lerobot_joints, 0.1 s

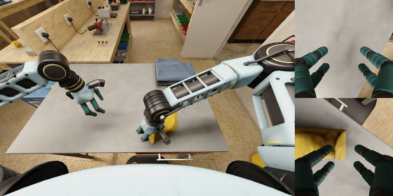R joints 100 23 -105 132 -89 71 165, 256 -12 200, -5 7 -100, -55 83 9, 39, tips 19 -28 131, 19 27 131, -19 27 131, -19 -27 131. L joints 72 75 -65 133 96 -92 77, 357 229 266, 0 -14 -99, -94 -34 5, 58, tips 19 37 131, 19 -37 131, -19 -37 131, -19 38 131. Torso joints 691. Base. Head 0 55. Camera 125 1 659, 57 0 -82, 0 -100 0
{"right_j1.pos": 100.2, "right_j2.pos": 22.5, "right_j3.pos": -105.2, "right_j4.pos": 132.2, "right_j5.pos": -89.0, "right_j6.pos": 70.7, "right_j7.pos": 164.6, "right_grip.pos": 35, "right_thumb_x.pos": 18.7, "right_thumb_y.pos": -27.9, "right_thumb_z.pos": 130.9, "right_index_x.pos": 18.6, "right_index_y.pos": 27.3, "right_index_z.pos": 131.0, "right_middle_x.pos": -18.6, "right_middle_y.pos": 27.4, "right_middle_z.pos": 131.3, "right_ring_x.pos": -18.6, "right_ring_y.pos": -27.0, "right_ring_z.pos": 131.1, "left_j1.pos": 71.6, "left_j2.pos": 75.0, "left_j3.pos": -64.8, "left_j4.pos": 132.5, "left_j5.pos": 95.7, "left_j6.pos": -91.8, "left_j7.pos": 77.1, "left_grip.pos": 52, "left_thumb_x.pos": 19.0, "left_thumb_y.pos": 37.5, "left_thumb_z.pos": 131.4, "left_index_x.pos": 18.6, "left_index_y.pos": -37.1, "left_index_z.pos": 130.9, "left_middle_x.pos": -18.6, "left_middle_y.pos": -37.3, "left_middle_z.pos": 131.4, "left_ring_x.pos": -18.6, "left_ring_y.pos": 37.6, "left_ring_z.pos": 131.1, "t1.pos": 690.7, "forward.pos": 0.0, "left.pos": 0.0, "turn_left.pos": 0.0, "pan.pos": -0.1, "tilt.pos": 54.9}

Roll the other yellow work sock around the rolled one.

{"right_j1.pos": 95.6, "right_j2.pos": 13.2, "right_j3.pos": -103.5, "right_j4.pos": 128.6, "right_j5.pos": -93.6, "right_j6.pos": 78.8, "right_j7.pos": 172.3, "right_grip.pos": 36, "right_thumb_x.pos": 18.7, "right_thumb_y.pos": -28.3, "right_thumb_z.pos": 131.0, "right_index_x.pos": 18.6, "right_index_y.pos": 28.2, "right_index_z.pos": 131.1, "right_middle_x.pos": -18.6, "right_middle_y.pos": 28.2, "right_middle_z.pos": 131.5, "right_ring_x.pos": -18.6, "right_ring_y.pos": -27.8, "right_ring_z.pos": 131.3, "left_j1.pos": 71.1, "left_j2.pos": 75.0, "left_j3.pos": -64.9, "left_j4.pos": 132.6, "left_j5.pos": 95.3, "left_j6.pos": -91.4, "left_j7.pos": 77.1, "left_grip.pos": 52, "left_thumb_x.pos": 19.0, "left_thumb_y.pos": 38.0, "left_thumb_z.pos": 130.9, "left_index_x.pos": 18.6, "left_index_y.pos": -37.7, "left_index_z.pos": 130.9, "left_middle_x.pos": -18.6, "left_middle_y.pos": -37.9, "left_middle_z.pos": 130.8, "left_ring_x.pos": -18.6, "left_ring_y.pos": 38.0, "left_ring_z.pos": 131.0, "t1.pos": 693.6, "forward.pos": -0.1, "left.pos": -0.2, "turn_left.pos": 0.0, "pan.pos": -0.1, "tilt.pos": 54.9}
